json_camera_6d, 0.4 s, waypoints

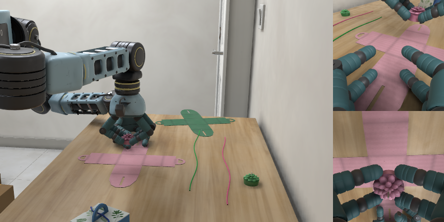R -94 85 933, -1 96 28, -99 -4 10, 12, tips 19 -14 108, 19 14 108, -19 14 108, -19 -15 108. L -83 76 1044, 38 45 -81, -92 9 -38, 32, tips 19 24 131, 19 -24 131, -19 -24 131, -19 24 131. Base. Camera 1237, 1 -96 -27
{"right": {"position": [-0.094, 0.085, 0.933], "rotation": [-0.105, 0.274, -0.956, -0.994, -0.037, 0.098], "gripper": 0.012, "thumb": [0.019, -0.014, 0.108], "index": [0.019, 0.014, 0.108], "middle": [-0.019, 0.014, 0.108], "ring": [-0.019, -0.015, 0.108]}, "left": {"position": [-0.083, 0.076, 1.044], "rotation": [0.095, -0.887, -0.452, -0.922, 0.093, -0.376], "gripper": 0.032, "thumb": [0.019, 0.024, 0.131], "index": [0.019, -0.024, 0.131], "middle": [-0.019, -0.024, 0.131], "ring": [-0.019, 0.024, 0.131]}, "base": [0.000, 0.000, 0.000]}

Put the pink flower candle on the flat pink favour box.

{"right": {"position": [-0.091, 0.107, 0.954], "rotation": [-0.114, 0.274, -0.955, -0.993, -0.040, 0.107], "gripper": 0.009, "thumb": [0.019, -0.012, 0.108], "index": [0.019, 0.013, 0.107], "middle": [-0.019, 0.013, 0.106], "ring": [-0.019, -0.013, 0.107]}, "left": {"position": [-0.083, 0.077, 1.044], "rotation": [0.098, -0.887, -0.451, -0.922, 0.089, -0.376], "gripper": 0.032, "thumb": [0.019, 0.024, 0.131], "index": [0.019, -0.024, 0.131], "middle": [-0.019, -0.025, 0.132], "ring": [-0.019, 0.024, 0.132]}, "base": [0.000, 0.000, 0.000]}
